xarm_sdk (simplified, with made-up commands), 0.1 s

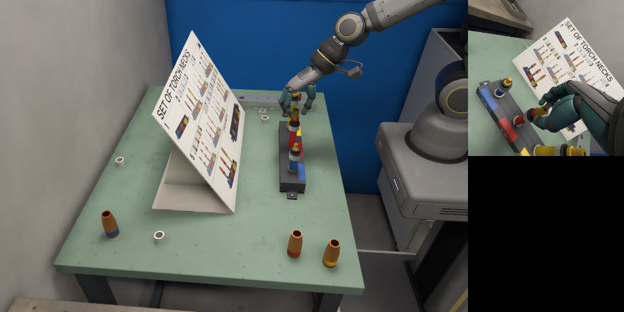R 417 -2 153, -1 0 -100, 98 21 -1, 21, tips 13 23 104, 21 56 105, 6 56 105. Base. Camera 515 742 627, 6 -76 -64, -100 -7 0
arm.set_servo_cartesian([416.9, -1.7, 153.2, -179.2, -0.4, 102.1])
arm.set_gripper_position(218)
arm.move_thumb(12.9, 22.7, 104.1)
arm.move_index(20.5, 55.8, 105.2)
arm.move_middle(5.7, 56.2, 105.1)
base.move(0.0, 0.0, 0.0)

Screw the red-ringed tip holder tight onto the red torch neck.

arm.set_servo_cartesian([417.9, -2.6, 154.1, -180.0, 0.1, 134.2])
arm.set_gripper_position(219)
arm.move_thumb(12.7, 22.5, 104.1)
arm.move_index(20.5, 55.9, 105.2)
arm.move_middle(5.7, 56.3, 105.1)
base.move(0.0, -0.2, 0.0)
